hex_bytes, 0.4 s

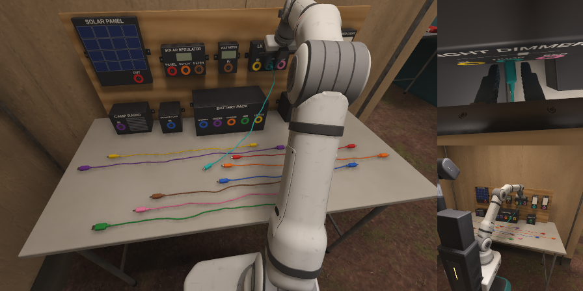R 209 284 761, -7 87 49, 99 0 14, 28. Base. Head -8 44. Camera 550, 0 70 72, 100 0 0

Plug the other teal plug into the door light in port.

7787DE6A682B7EF7B8BF67FC800800800800
